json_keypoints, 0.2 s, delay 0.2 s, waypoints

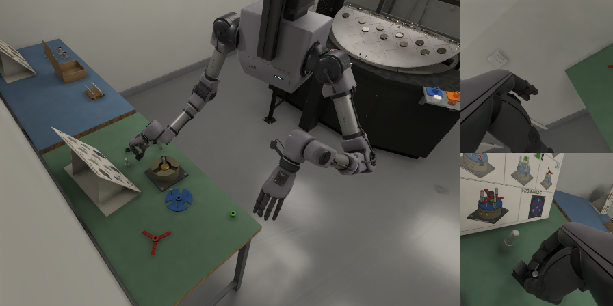R 394 -516 59, 1 -3 -100, 40 -92 3, 11, tips 15 31 124, 21 57 125, 5 56 125, -11 40 62, -27 38 56. L 440 270 409, 0 0 -100, -100 0 0, 96, tips 15 12 123, 26 -105 124, 5 -106 125, -16 -106 122, -40 -102 103. Base. Camera 967 462 1193, -57 -39 -72, -61 79 5
{"right": {"points": [392.2, -513.3, 179.2, 387.9, -502.3, 58.8, 400.0, -530.3, 59.7], "thumb": [14.9, 30.9, 124.0], "index": [21.3, 57.3, 125.1], "middle": [5.0, 55.6, 124.9], "ring": [-11.4, 40.1, 61.7], "little": [-27.2, 37.9, 55.9]}, "left": {"points": [440.6, 269.8, 529.4, 382.5, 269.7, 409.5, 498.5, 269.6, 409.4], "thumb": [15.0, 12.0, 123.1], "index": [25.9, -105.4, 124.4], "middle": [5.0, -106.2, 125.3], "ring": [-16.1, -106.3, 121.7], "little": [-39.7, -102.0, 103.2]}, "base": [0.0, 0.0, 0.000]}

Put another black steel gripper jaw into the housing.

{"right": {"points": [392.6, -482.3, 221.3, 389.7, -480.7, 100.9, 405.5, -492.9, 102.1], "thumb": [16.9, 49.5, 117.9], "index": [20.3, 47.7, 121.7], "middle": [5.0, 45.9, 120.0], "ring": [-11.4, 40.6, 57.7], "little": [-27.2, 38.4, 53.3]}, "left": {"points": [441.2, 269.2, 529.3, 383.2, 269.2, 409.3, 499.2, 269.1, 409.3]}, "base": [-0.2, 0.3, 0.000]}
